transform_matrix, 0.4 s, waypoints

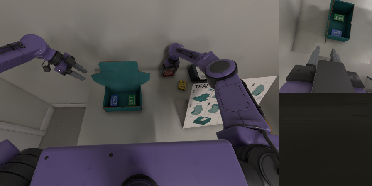R 652 -248 18, 0 0 -100, 15 -99 0, 88. L 501 296 204, -1 -50 -87, -100 1 0, 40. Base. Head -2 61. Camera 116 -2 676, 48 -2 -88, -4 -100 0
right matrix: 0.989 0.145 -0.003 0.652 0.145 -0.989 0.003 -0.248 -0.002 -0.003 -1.000 0.018; gripper: 0.088
left matrix: -0.007 -1.000 -0.006 0.501 -0.867 0.009 -0.499 0.296 0.499 0.001 -0.867 0.204; gripper: 0.040
base: 0.000 0.000 0.000
head: -0.038 1.069

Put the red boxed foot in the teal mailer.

right matrix: 0.989 0.146 0.001 0.652 0.146 -0.989 -0.002 -0.248 0.001 0.002 -1.000 0.014; gripper: 0.080
left matrix: -0.007 -1.000 -0.005 0.501 -0.867 0.008 -0.499 0.296 0.499 0.001 -0.867 0.204
head: -0.035 1.068
